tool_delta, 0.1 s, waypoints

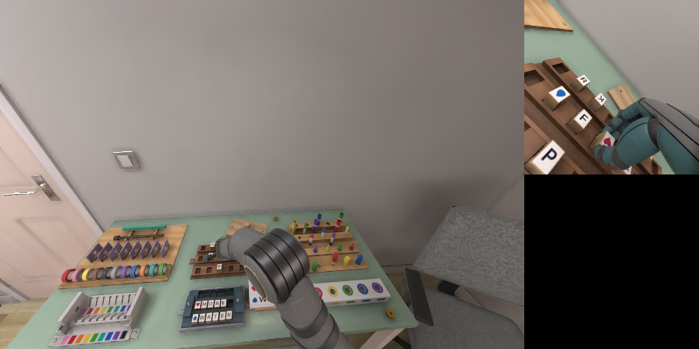R -132 681 450, 0 100 0, -8 0 100, 17, tips 13 24 104, 17 53 106, 3 54 105. Base. Camera 723, 0 53 85, 100 0 0

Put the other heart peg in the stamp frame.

R500499472500500491486t502519493i500486495m501494498 B500500500
